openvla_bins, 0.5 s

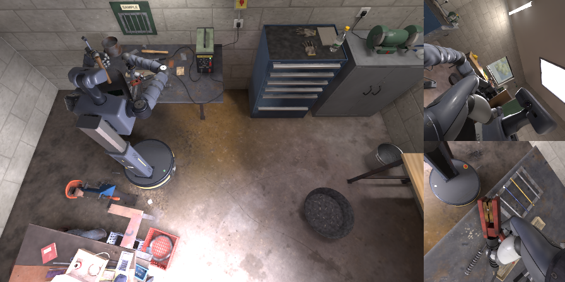R -571 -508 1672, 65 25 72, -75 35 56, 23, tips 15 27 125, 21 65 126, 5 64 125, -13 59 121, -27 60 109. L -708 -497 1284, 18 77 -62, -98 17 -7, 21, tips 15 -28 124, 21 -65 125, 4 -65 125, -13 -64 122, -28 -61 108. Base. Camera 2280, -1 -41 -91

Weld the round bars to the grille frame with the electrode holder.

175 116 135 128 128 128 21 128 128 128 128 128 128 128 128 128 128 128 128 128 128 128 128 128 128 128 128 128 17 128 128 128 128 128 128 128 128 128 128 128 128 128 128 128 128 128 128
